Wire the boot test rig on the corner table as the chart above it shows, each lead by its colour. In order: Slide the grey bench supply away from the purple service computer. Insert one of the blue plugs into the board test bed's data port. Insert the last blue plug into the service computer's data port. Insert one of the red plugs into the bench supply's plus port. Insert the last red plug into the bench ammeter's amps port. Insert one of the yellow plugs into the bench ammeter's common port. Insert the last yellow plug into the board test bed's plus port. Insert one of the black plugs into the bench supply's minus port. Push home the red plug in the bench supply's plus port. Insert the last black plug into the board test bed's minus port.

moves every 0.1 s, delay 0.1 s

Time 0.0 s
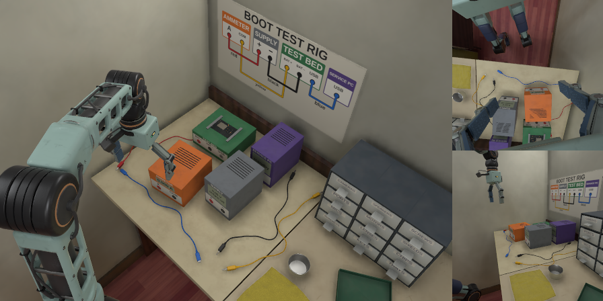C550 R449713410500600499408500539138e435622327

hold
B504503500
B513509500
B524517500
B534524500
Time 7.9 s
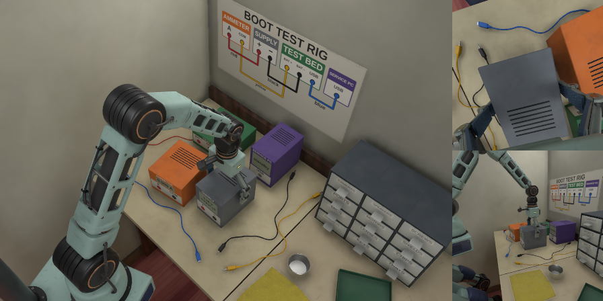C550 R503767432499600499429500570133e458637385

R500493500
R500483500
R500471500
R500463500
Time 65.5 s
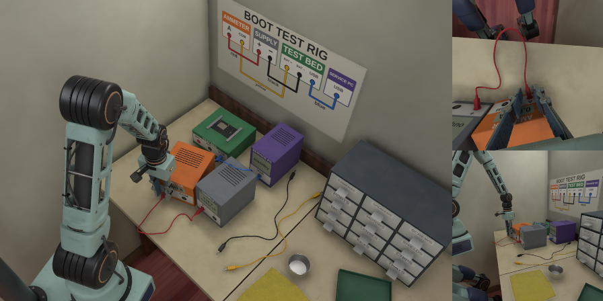C550 R452773433500600500410500543028e438631385

R520462486500503500500
R528460487500505500500
R534461489500505500500
R538465492499506500500
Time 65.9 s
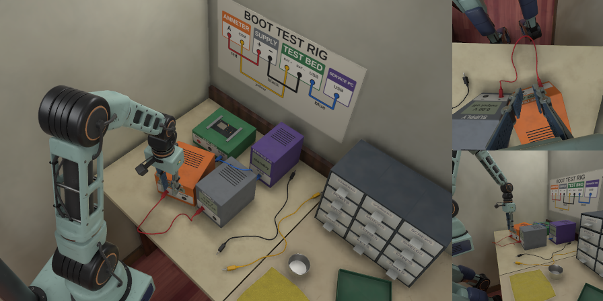C550 R463756427500600501412500548028e436625370

R542468493499506499500
R546475496500506499500
R549481498500506498500
R552486500500506498500
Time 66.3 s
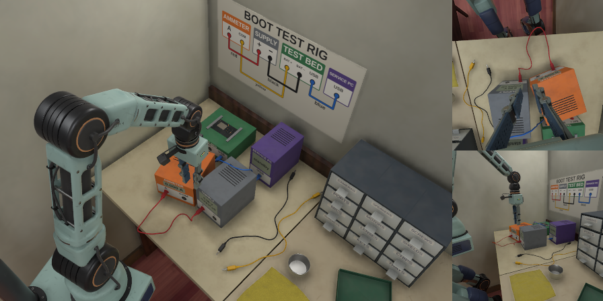C550 R483744425501600500417500556028e438625367

R552490501500506498500
R552493501500505497500
R554495501500505496500
R553497502500506496500
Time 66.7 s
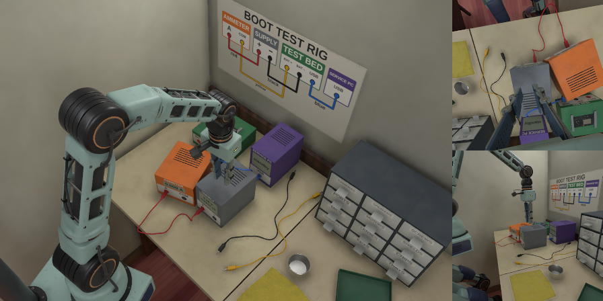C550 R506741425504600500422503563028e447628373

R553500503500506497500
R551506505500505497500
R551512506500506497500
R548518508501506497500
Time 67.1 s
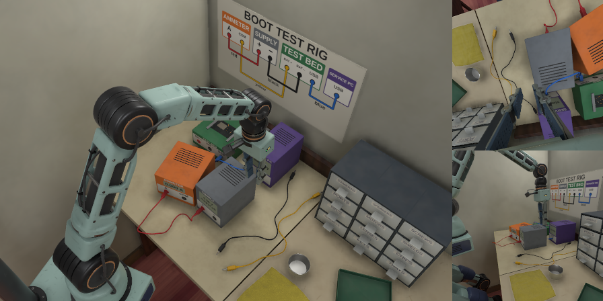C550 R529743427507600499428506570028e459636381

R547523509501506497500
R545526510500506497500
R545528512500507497500
R545529513501507498500
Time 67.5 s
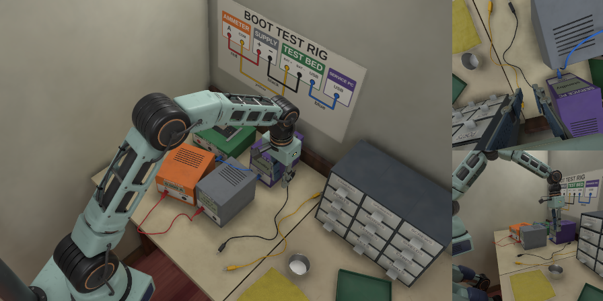C550 R549754431510599498436508576028e473649390

R544529512501507498500
R541528511500507499500
R537526511501506499500
R531523510501505499500
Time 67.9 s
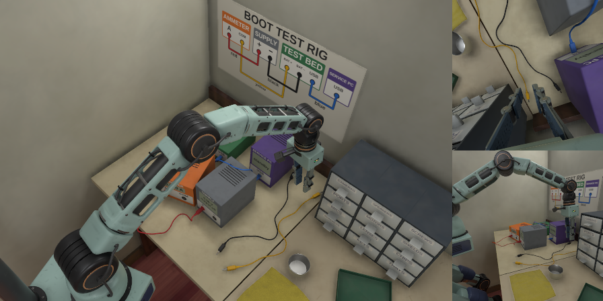C550 R567766436510599497444509582028e487670396

R524518508501504499500
R518512506501503499500
R512508504
R505504503
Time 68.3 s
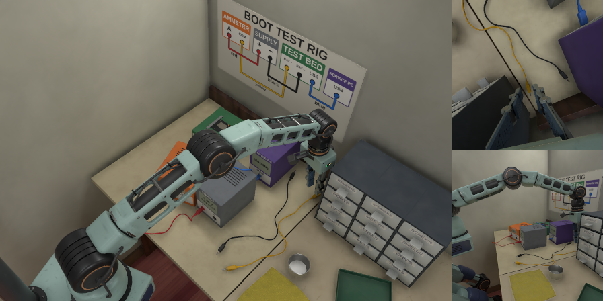C550 R576772438511599497448508585028e494683397

R501501501500500499500
hold
hold
hold
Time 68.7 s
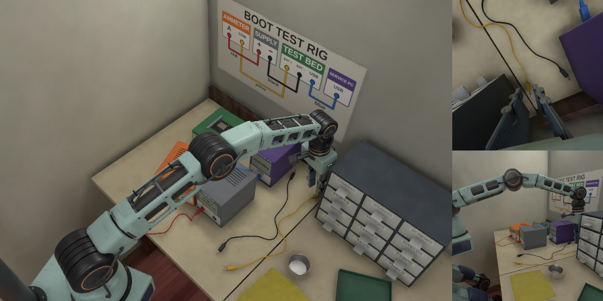C550 R576772438511599497448509585028e494683397

R502511501500501500500
R503521500
R503523499
R503518500
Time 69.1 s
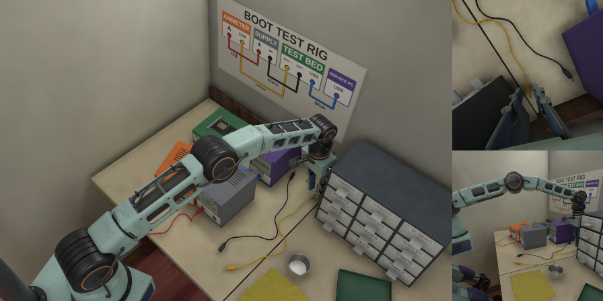C550 R577779438511599496448509585028e495688398

R502514500
R501510500
R500506500
R500504500
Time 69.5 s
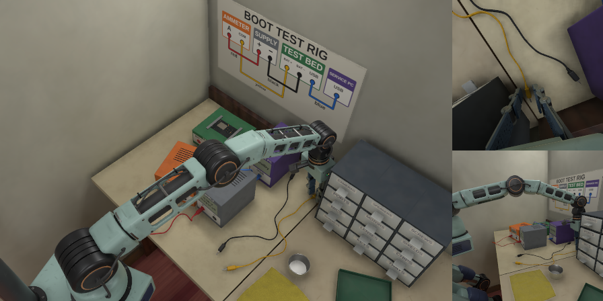C550 R577784438511599497448509585028e496691398

R500503500500500500473
hold
R501503499
hold
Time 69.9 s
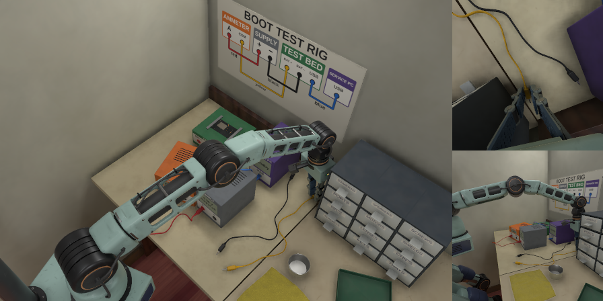C550 R577784438511599497448509585011e496692398

hold
hold
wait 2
R496491500
R490481500500499500500
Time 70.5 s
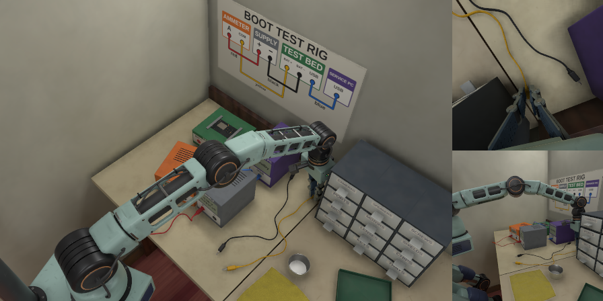C550 R577783438511599497449509585011e496690398

R479472495500498500500
R470472486500497500500
R463475478500495500500
R458481473499494501500
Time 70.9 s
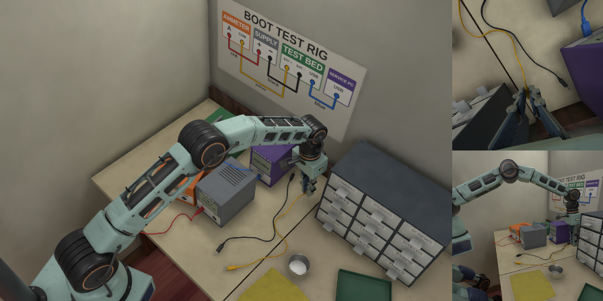C550 R565771433513599498444509583011e486666395

R456489471499494502500
R456493470499494502500
R457495469500494502500
R456495469500494502500
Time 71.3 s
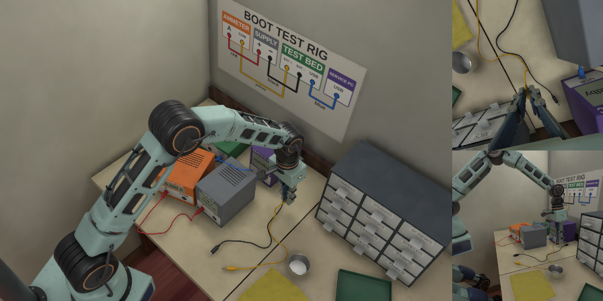C550 R546767420512599500437508577011e474647387

R456496469500494502500
R457497469500494502500
R457498470500494502500
R456497470501493502500
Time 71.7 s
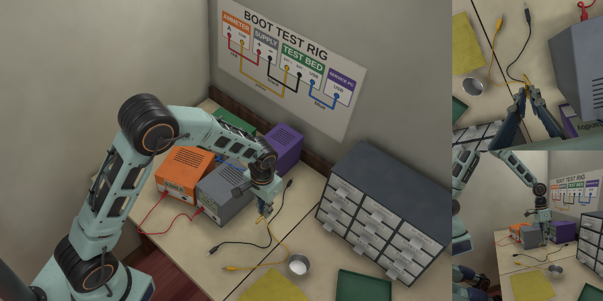C550 R527765407511599502430506571011e463635376

R455497472501493503500
R455497474501494503500
R453498477500494503500
R452499482500493502500
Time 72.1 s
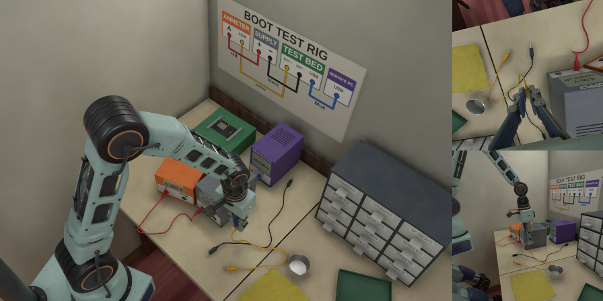C550 R506764396507600505423502563011e451627365

R451502494500493502500
R450504505500493502500
R451505515500493502500
R453507521501493502500
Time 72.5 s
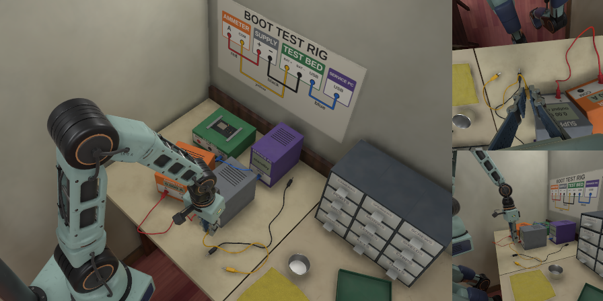C550 R484765397505600506416501555011e441624361

R456510526501493501500
R459512529500494501500
R464515531500495501500
R472517531501495501500
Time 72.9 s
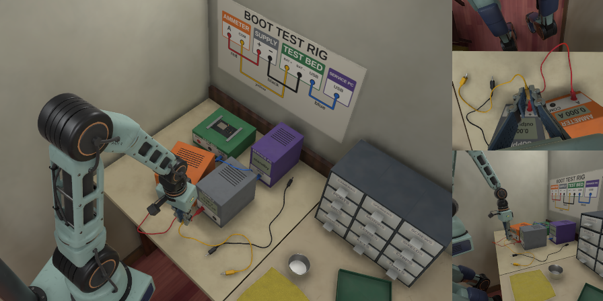C550 R469770407504600506412501547011e439624365

R482517528501496501500
R492515524
R499510518
R503506511
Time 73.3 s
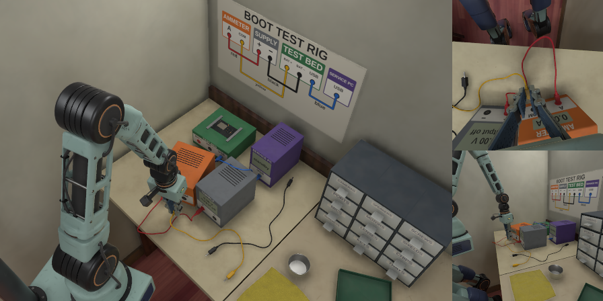C550 R462777419503600507410500543011e442629378

R503502505
hold
hold
R500500500
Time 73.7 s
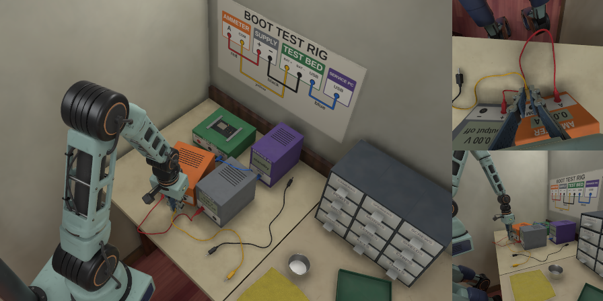C550 R463778421503600507410500543011e443630379

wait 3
R502500504500499500500
R504500507
R504500506
R503499505500499500500
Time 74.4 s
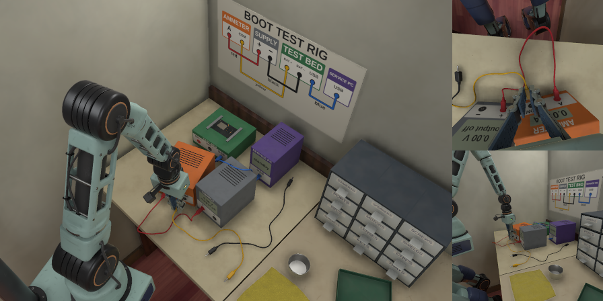C550 R464778423503600507410500543011e444630381

R502500506
R503500507500500500500
R504500509
R504500510
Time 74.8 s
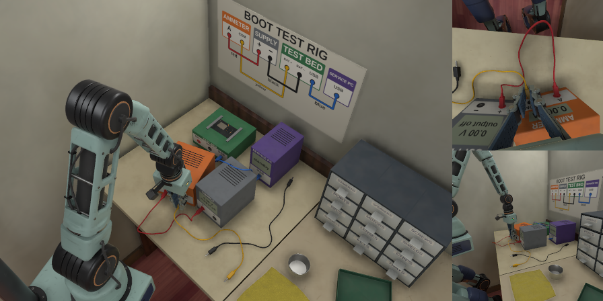C550 R465778425503600506409500542011e444631382

R503500508503500499500
R504501508505500498500
R503500508501500500500
R502498506495500502500
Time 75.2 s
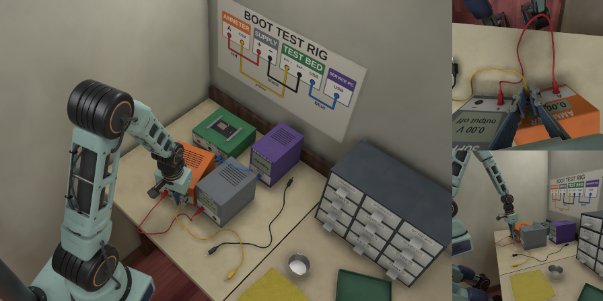C550 R466778427504600509409500542011e445632383

R502499505497502501500
R501500505503504499500
R502501504505499498500
R503500504504493498500
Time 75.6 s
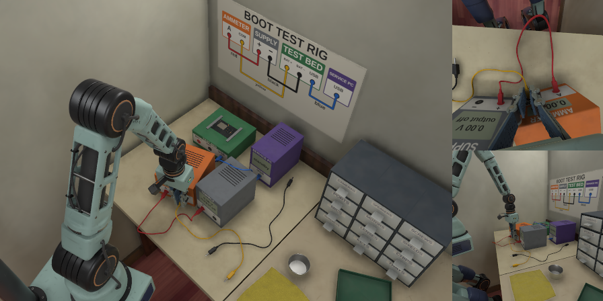C550 R466778427503600506410500544011e445632383

R502500504502496499500
R501499505500502500500
hold
hold
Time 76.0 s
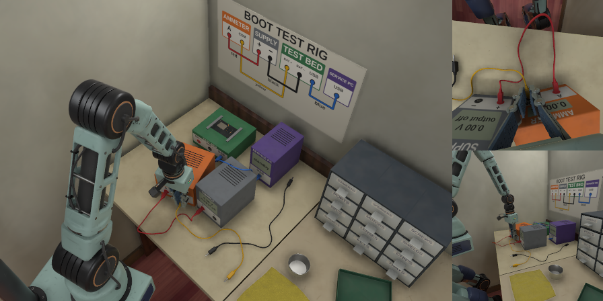C550 R466778427503600506409500542011e445632383

hold
R501499503
R500500502
R500499500
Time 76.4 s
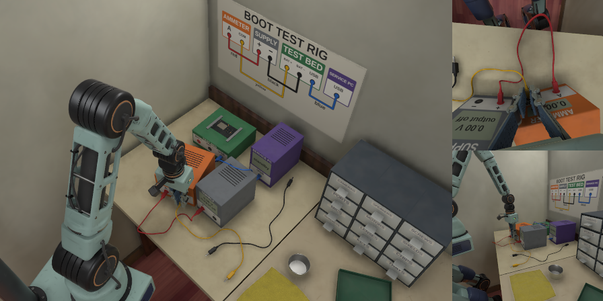C550 R466778427503600507409500542011e445632383

R499499499
hold
R499499499500500500500
hold
hold
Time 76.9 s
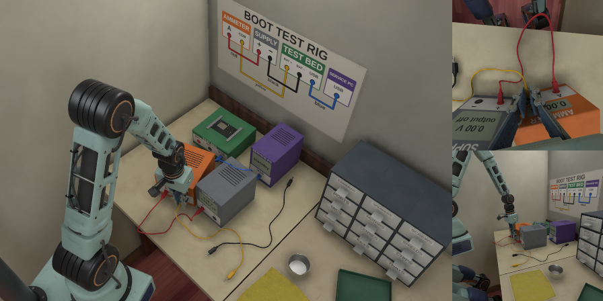C550 R466778427503600507409500542011e445631383

R500499500
R500499501500500500517
hold
hold
hold
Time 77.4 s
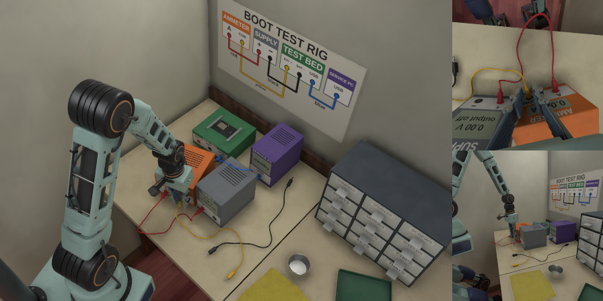C550 R466777427503600507409500542028e444631383

hold
hold
R499491495500502500500
R499483491500505500500
R501484488500511500500
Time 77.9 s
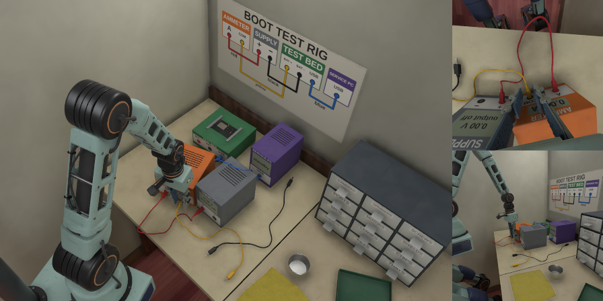C550 R466774425504600507411500546028e442629379

R505490487500517500500
R506494488500519500500
R507496489500519500500
R507498489499519500500
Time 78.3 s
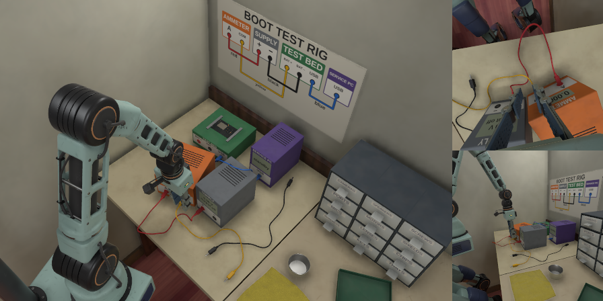C550 R468770420505600506426500568028e439627374

R508498489499519500500
R508498489500518500500
R508499490500518500500
R508500490500519500500
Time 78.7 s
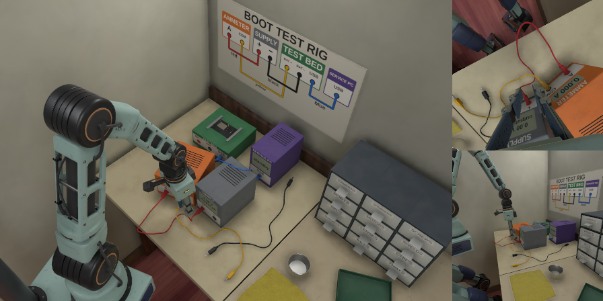C550 R472770415507600504449500586028e438626373

R508500490499519501500
R508500490499518501500
R508500490500519500500
R508500490500519500500
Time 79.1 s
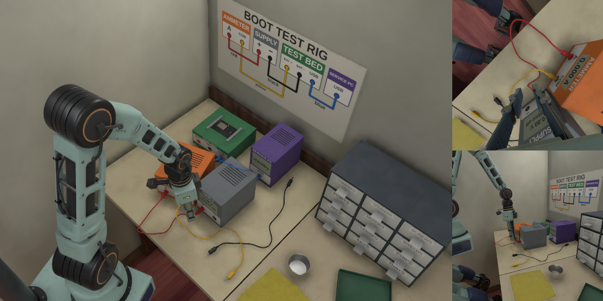C550 R475770410507600501476500597028e438626373

R508500490500519501500
R508500490499518501500
R508500490499518500500
R508500490500519500500
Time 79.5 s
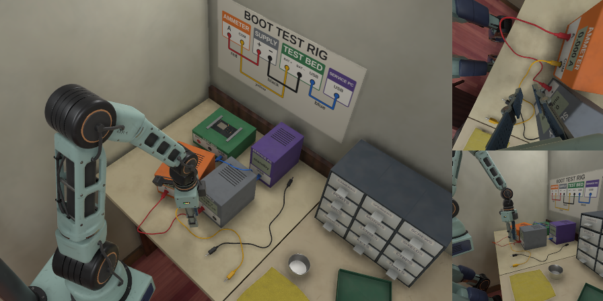C550 R478769406506600499504501600028e438627373

R508500490500519501500
R509500489500519501500
R509501490500518501500
R508501490500518501500
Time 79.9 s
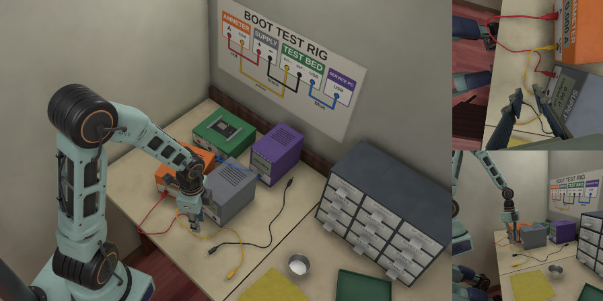C550 R482770401504600498532501595028e440627373

R508500490500519500500
R509500490500519500500
R508501490501519501500
R509501489501519501500
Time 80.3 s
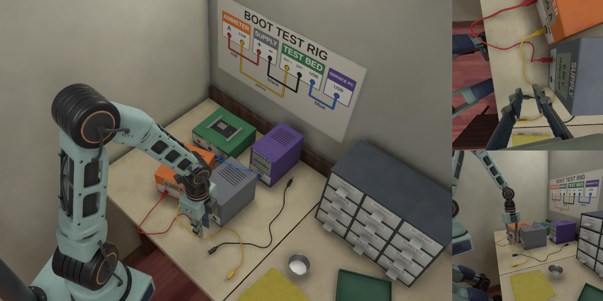C550 R486770397502600498558501581028e441627374

R508500489500519501500
R508500490500518500500
R508500490500518500500
R508500490500518500500
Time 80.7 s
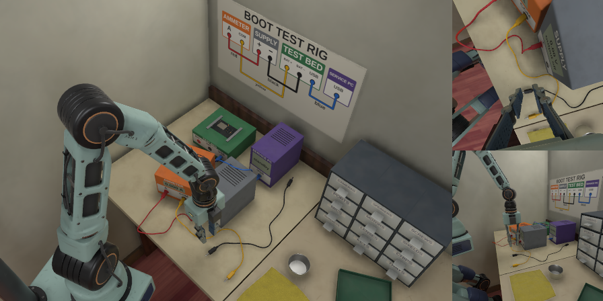C550 R489770392501600498579501561028e442628374

R508501490501519500500
R508501489501519500500
R508500489501518501500
R509500490500519501500
